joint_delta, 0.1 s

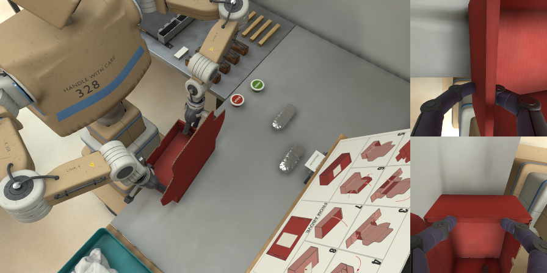R joints 96 23 -100 99 -69 7 -18, 381 -113 96, -3 23 -97, -100 -10 1, 60, tips 0 -39 146, 0 38 146. L joints 95 26 -112 115 -57 -6 -86, 328 129 43, 1 -23 -97, 14 -96 23, 4, tips 0 11 144, 0 -10 143. Torso joints 472. Base. Camera 736 -281 1070, -30 37 -88, 77 63 -1

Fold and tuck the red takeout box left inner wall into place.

R488498492506509477499501t500500500i500500503 L501501502500502501499497t500482490i500527486
